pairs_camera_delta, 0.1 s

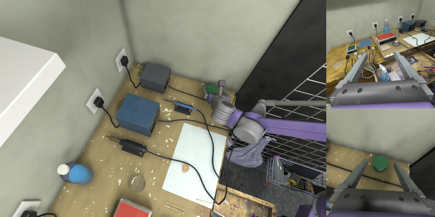R 242 -90 831, 12 -44 89, 99 13 -7, 80. L 228 662 229, -75 -39 53, 63 -67 39, 80. Camera 1564, -1 -47 -89

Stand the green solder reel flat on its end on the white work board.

R: position x=+1 y=-3 z=+15 grip=-14
